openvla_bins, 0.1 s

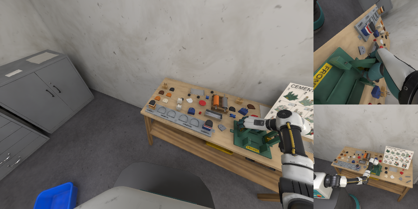R 562 155 675, 20 41 89, -89 -30 34, 17, tips 15 32 124, 21 64 125, 4 64 125, -13 60 121, -28 62 109. Base. Camera 687, -1 -65 -76

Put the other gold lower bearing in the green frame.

128 128 128 128 129 128 7 128 128 128 128 128 128 128 128 128 128 128 128 128 128 128 128 128 128
